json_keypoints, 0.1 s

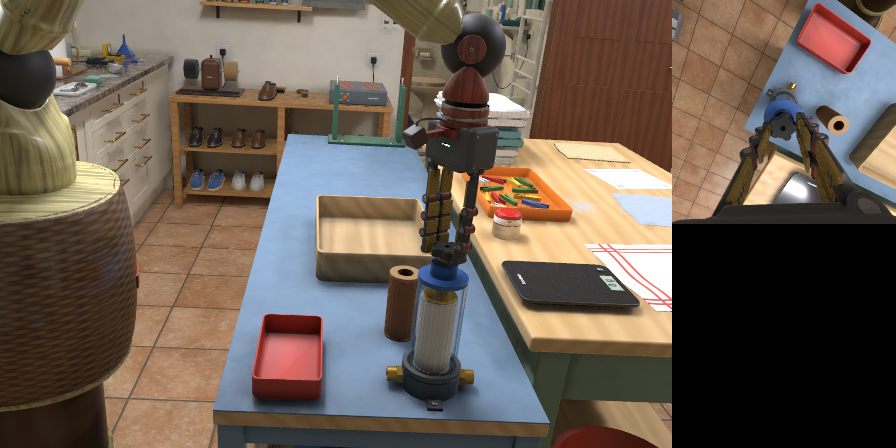R 648 -362 246, 0 0 -100, -27 96 0, 40. Base. Camera 241 -1096 597, 28 88 -37, 96 -28 5
{"arm": {"points": [647.7, -361.3, 365.8, 656.1, -390.5, 245.9, 639.8, -333.0, 245.7]}, "base": [0.0, 0.0, 0.000]}

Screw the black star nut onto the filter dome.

{"arm": {"points": [644.8, -361.1, 365.6, 639.4, -386.0, 245.7, 649.9, -336.7, 245.6]}, "base": [-0.1, 0.0, 0.000]}
